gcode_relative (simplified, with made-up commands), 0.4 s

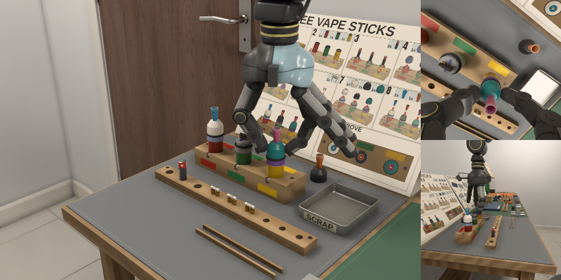R 678 131 102, 0 0 -100, 60 -80 0, 27, tips 0 -27 176, 30 120 161, 0 24 178, -30 122 159. Camera 145 -393 448, 54 73 -42, 79 -61 -3

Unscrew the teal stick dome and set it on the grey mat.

G91 G1 X0.4 Y0.1 Z-0.3 A-0.2 B0.0 C42.6 S11.2
M100 (thumb) 0.0 2.5 -0.7
M100 (index) 0.0 -11.4 8.2
M100 (middle) 0.0 -1.6 -0.7
M100 (ring) 0.0 -9.7 6.5
